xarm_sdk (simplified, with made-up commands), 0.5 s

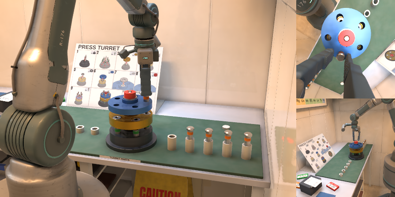R 520 32 196, 3 0 -100, 82 57 2, 34. Base. Camera -405 -563 556, 80 50 -34, 53 -85 -1
arm.set_servo_cartesian([519.7, 31.9, 196.5, 178.6, 0.8, 124.8])
arm.set_gripper_position(321)
base.move(0.0, 0.0, 0.0)

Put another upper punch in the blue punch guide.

arm.set_servo_cartesian([522.8, -42.0, 256.0, 178.9, 0.6, 133.1])
arm.set_gripper_position(349)
base.move(0.1, 0.0, 0.0)
